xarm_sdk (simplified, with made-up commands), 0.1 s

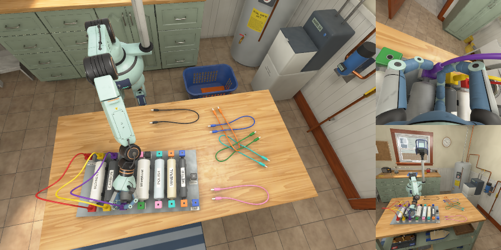R 824 15 78, 83 -31 -47, -27 -95 15, 13, tips 0 -19 133, 10 10 131, -5 10 130. Base. Camera 884 261 937, -42 12 -90, 18 98 4
arm.set_servo_cartesian([823.9, 15.0, 78.1, 162.6, -60.8, -0.8])
arm.set_gripper_position(80)
arm.move_thumb(0.0, -19.3, 132.7)
arm.move_index(10.0, 9.6, 130.6)
arm.move_middle(-5.2, 9.5, 130.0)
base.move(0.0, 0.0, 0.0)

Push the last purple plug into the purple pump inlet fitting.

arm.set_servo_cartesian([822.9, 15.6, 89.1, 170.8, -62.0, -10.1])
arm.set_gripper_position(79)
arm.move_thumb(0.0, -19.1, 132.4)
arm.move_index(10.3, 9.1, 130.1)
arm.move_middle(-5.2, 9.6, 129.6)
base.move(0.0, 0.1, 0.0)
